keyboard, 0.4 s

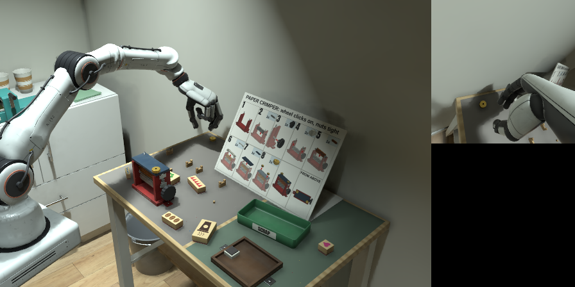R -50 735 1540, -1 100 -1, 99 1 -13, 38, tips 21 36 177, 34 96 178, 9 97 178, -14 57 94, -31 56 84. Base. Camera 831, 0 47 88, 100 0 0

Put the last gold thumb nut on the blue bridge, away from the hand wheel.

> d23 f27 w28 e6
